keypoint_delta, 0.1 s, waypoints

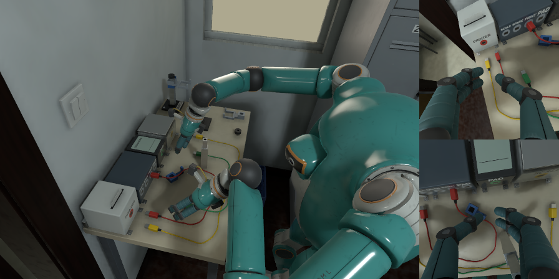R -76 635 695, -32 94 7, 29 3 96, 20, tips 0 -19 146, 12 17 146, -12 18 147. L -55 619 434, -66 74 14, 49 28 83, 20, tips 0 19 146, 12 -18 147, -12 -18 147. Base. Camera 745, 3 65 76, 100 -4 0

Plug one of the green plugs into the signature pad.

R509505556533509487551511489t500500500i500500500 L502501499500500504495498497t500500500i500500500m500500500 B500500501
